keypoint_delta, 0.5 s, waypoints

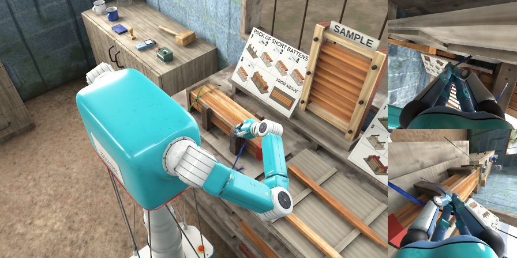R 127 1062 1043, -47 59 66, 44 -49 75, 0, tips 0 -6 125, 5 0 127, 0 6 128, -5 0 127. L 86 1227 934, 91 41 3, -37 79 49, 0, tips 0 3 124, 7 0 128, 0 -5 127, -7 0 128. Base. Camera 2093, -4 71 70, 100 6 0

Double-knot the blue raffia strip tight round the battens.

R501509509515536468501534471t500518489i471500482m500470482r529500482 L486491492498495532499501526t500483489i468500481m500529482r530500482
